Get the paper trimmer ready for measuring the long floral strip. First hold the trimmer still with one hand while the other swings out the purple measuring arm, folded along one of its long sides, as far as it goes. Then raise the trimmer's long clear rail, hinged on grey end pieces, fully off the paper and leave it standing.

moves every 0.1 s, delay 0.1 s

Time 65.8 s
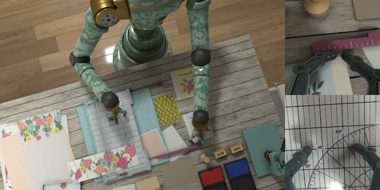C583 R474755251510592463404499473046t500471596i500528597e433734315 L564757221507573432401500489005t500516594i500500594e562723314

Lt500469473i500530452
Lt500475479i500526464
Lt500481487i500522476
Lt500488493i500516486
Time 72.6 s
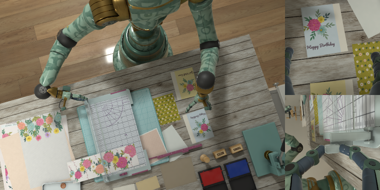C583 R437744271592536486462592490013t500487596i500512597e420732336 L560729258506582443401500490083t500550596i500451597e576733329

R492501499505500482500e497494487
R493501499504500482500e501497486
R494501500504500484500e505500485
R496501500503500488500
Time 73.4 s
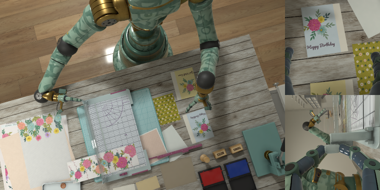C583 R432745270599497488503600500013t500487596i500512597e421730328 L560729259506582443401499489083t500550596i500451597e576733329

R500499502
Rt500505498i500492497
Rt500501500i500500501
Rt500498500i500502500
Rt500496500i500504500
Rt500494500i500507499
hold
Ri500504500
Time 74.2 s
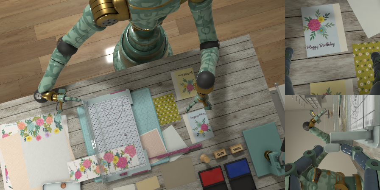C583 R432745270599498488503600500021t500483596i500516597e421730328 L560729259506582443401500490083t500550596i500451597e575733329

Rt500499500
R497499501
R490499502
R482497506t500488500i500512500
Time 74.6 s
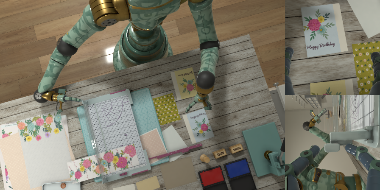C583 R431745270599497488503600500028t500480596i500520597e421730328 L560729259506582443401500490083t500550596i500451597e576733329

R477492511t500477500i500524500
R477485518t500472500i500528500e484485508
R482478524e482486522
R488477524
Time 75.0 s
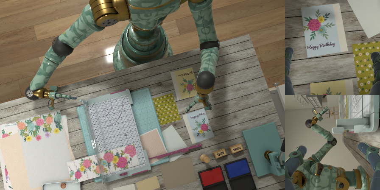C583 R422742274599498488503600500068t500460597i500539598e416725328 L560729258506582443401500490083t500550596i500451597e576733329

R493481519
R497487512
R500494506
hold
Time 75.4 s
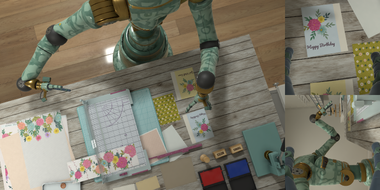C583 R418734282599498488502600500083t500450596i500549597e412722337 L560729259506582443401500489083t500550596i500451597e576733329

hold
hold
hold
hold
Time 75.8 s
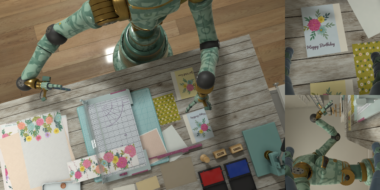C583 R418734282599498488503600500083t500450596i500549597e412722337 L560729258506582443401500490083t500550596i500451597e576733329

hold
hold
hold
hold
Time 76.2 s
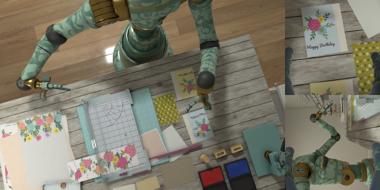C583 R418734282599498488503600500083t500450596i500549597e412722337 L560729258506582443401500490083t500550596i500451597e576733329

done
